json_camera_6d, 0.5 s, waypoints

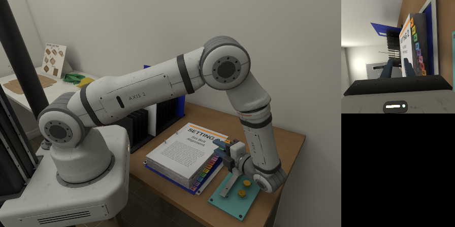R 173 124 802, -49 -26 83, 20 90 40, 31. Base. Camera 609, -8 -87 -49
{"arm": {"position": [0.173, 0.124, 0.802], "rotation": [0.848, -0.359, 0.391, 0.196, 0.896, 0.398], "gripper": 0.031}, "base": [0.000, 0.000, 0.000]}

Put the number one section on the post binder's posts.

{"arm": {"position": [0.073, 0.009, 0.844], "rotation": [0.475, -0.729, 0.493, 0.562, 0.683, 0.467], "gripper": 0.014}, "base": [0.000, 0.000, 0.000]}
